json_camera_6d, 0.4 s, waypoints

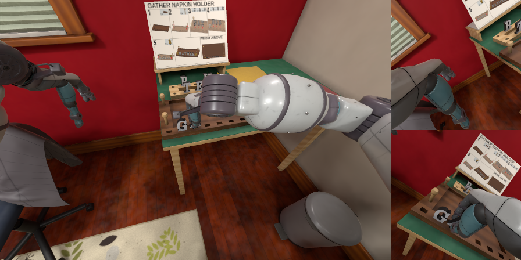R -5 -34 562, -4 58 81, -25 -79 55, 9, tips 22 43 153, 29 73 155, 6 73 154. L -397 -78 503, 0 67 75, 23 73 -65, 119, tips 22 14 152, 30 -130 154, 6 -130 154. Base. Camera 458, 0 -67 -75
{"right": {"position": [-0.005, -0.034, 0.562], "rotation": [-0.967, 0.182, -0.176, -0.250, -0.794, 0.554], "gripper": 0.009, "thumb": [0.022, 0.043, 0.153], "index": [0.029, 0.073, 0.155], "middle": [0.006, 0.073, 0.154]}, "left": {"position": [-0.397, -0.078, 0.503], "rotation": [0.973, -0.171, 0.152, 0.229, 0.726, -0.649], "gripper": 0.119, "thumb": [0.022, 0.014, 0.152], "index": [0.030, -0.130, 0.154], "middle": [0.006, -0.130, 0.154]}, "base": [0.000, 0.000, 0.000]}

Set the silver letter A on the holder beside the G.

{"right": {"position": [-0.005, -0.030, 0.566], "rotation": [-0.967, 0.182, -0.177, -0.250, -0.794, 0.555], "gripper": 0.000, "thumb": [0.023, 0.052, 0.151], "index": [0.029, 0.066, 0.153], "middle": [0.006, 0.070, 0.153]}, "left": {"position": [-0.397, -0.078, 0.503], "rotation": [0.973, -0.171, 0.152, 0.229, 0.726, -0.649], "gripper": 0.119, "thumb": [0.022, 0.014, 0.152], "index": [0.030, -0.130, 0.154], "middle": [0.006, -0.130, 0.154]}, "base": [0.001, 0.000, 0.000]}
